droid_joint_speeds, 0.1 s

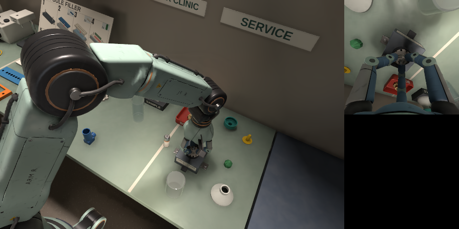R joints 21 16 98 5 54 -121, 445 -167 889, 1 0 -100, -14 99 0, 17, tips 0 -17 146, 14 8 146, -14 9 145. Torso joints 148. Base. Camera 40 -324 1526, 56 36 -75, 61 -79 8

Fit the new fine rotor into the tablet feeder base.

[0.00, 0.00, 0.00, 0.00, 0.00, 0.00, 0.83, 0.000, -0.022, 0.001, 0.024, 0.013, 0.002, -0.014, 0.014, 0.002, 0.000, 0.000, 0.000, 0.00]
